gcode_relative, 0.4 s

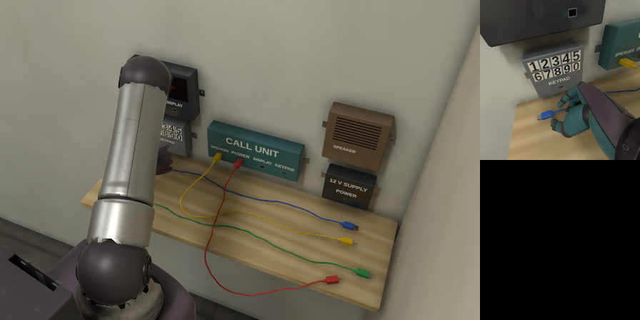R 534 376 48, 28 63 -72, 92 -40 0, 16, tips 15 25 124, 15 69 126, 6 44 74, -10 40 66, -21 40 59. Base. Camera -195 -396 990, 63 39 -67, 53 -85 1

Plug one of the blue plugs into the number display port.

G91 G1 X-0.5 Y-0.7 Z-0.9 A0.0 B0.0 C0.0 S15.7
